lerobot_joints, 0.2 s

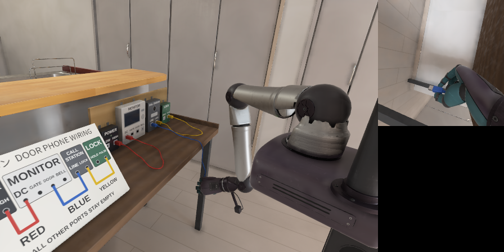R joints 27 99 -3 98 -35 -78 -74, 462 -116 478, 69 -43 -59, 53 85 0, 5, tips 15 33 125, 15 62 126, 6 44 75, -10 40 66, -21 39 60. Torso joints 586. Camera -34 601 1127, 60 -71 -36, -74 -67 7
{"j1.pos": 27.0, "j2.pos": 98.9, "j3.pos": -3.3, "j4.pos": 98.2, "j5.pos": -35.2, "j6.pos": -77.7, "j7.pos": -74.5, "grip.pos": 5, "thumb_x.pos": 15.3, "thumb_y.pos": 33.0, "thumb_z.pos": 124.6, "index_x.pos": 15.4, "index_y.pos": 61.6, "index_z.pos": 125.5, "middle_x.pos": 6.2, "middle_y.pos": 43.6, "middle_z.pos": 74.7, "ring_x.pos": -9.6, "ring_y.pos": 40.2, "ring_z.pos": 66.4, "little_x.pos": -21.2, "little_y.pos": 39.0, "little_z.pos": 59.8, "t1.pos": 586.0}

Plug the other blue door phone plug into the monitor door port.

{"j1.pos": 27.0, "j2.pos": 98.9, "j3.pos": -3.3, "j4.pos": 98.2, "j5.pos": -35.2, "j6.pos": -77.7, "j7.pos": -74.5, "grip.pos": 2, "thumb_x.pos": 15.3, "thumb_y.pos": 34.0, "thumb_z.pos": 124.6, "index_x.pos": 15.4, "index_y.pos": 59.6, "index_z.pos": 125.5, "middle_x.pos": 5.7, "middle_y.pos": 44.0, "middle_z.pos": 74.7, "ring_x.pos": -9.8, "ring_y.pos": 40.2, "ring_z.pos": 65.8, "little_x.pos": -20.7, "little_y.pos": 39.1, "little_z.pos": 60.1, "t1.pos": 586.0}
